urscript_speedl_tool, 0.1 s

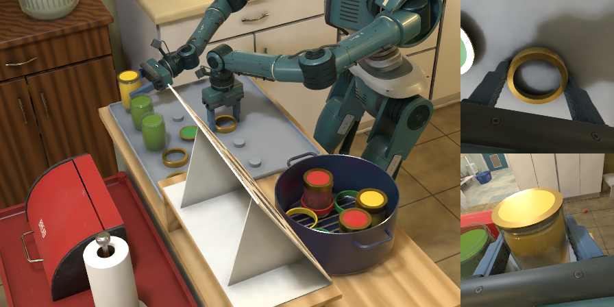R -349 1053 1736, -83 19 -52, -53 1 85, 66. L -71 1122 1646, -1 100 -1, 83 1 55, 70. Base. Camera 1141, -3 60 80, 100 5 0

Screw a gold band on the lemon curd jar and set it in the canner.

speedl(in_tool([0.131, -0.042, -0.086, -0.09, 0.00, -0.02]), a=5) # right
rq_move(128) # right
speedl(in_tool([-0.001, -0.002, -0.050, 0.00, 0.00, 0.00]), a=5) # left
rq_move(121) # left
set_base([0.000, 0.000, 0.00])
